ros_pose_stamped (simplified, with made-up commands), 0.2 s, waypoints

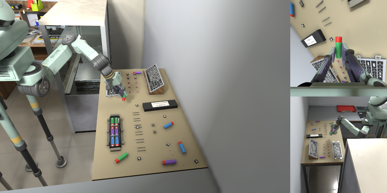R 689 26 887, 48 3 -88, -83 33 -45, 17. Base. Camera 675 -835 1554, 13 77 -62, 99 -12 6
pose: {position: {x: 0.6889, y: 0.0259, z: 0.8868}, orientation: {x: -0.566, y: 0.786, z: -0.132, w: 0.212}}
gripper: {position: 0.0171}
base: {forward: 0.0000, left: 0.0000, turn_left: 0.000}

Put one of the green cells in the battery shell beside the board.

pose: {position: {x: 0.6529, y: -0.0718, z: 0.8723}, orientation: {x: -0.647, y: 0.725, z: -0.181, w: 0.155}}
gripper: {position: 0.0000}
